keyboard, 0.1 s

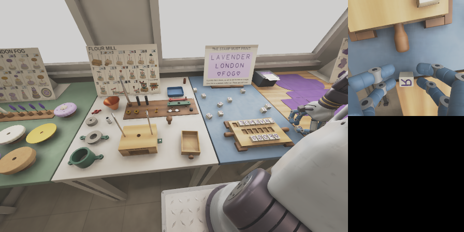R 615 461 350, 0 100 0, 5 0 100, 33, tips 18 -25 130, 18 24 131, -18 28 147, -18 -27 147. Base. Camera 489, 0 73 68, 100 0 0

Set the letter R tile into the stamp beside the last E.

> f1
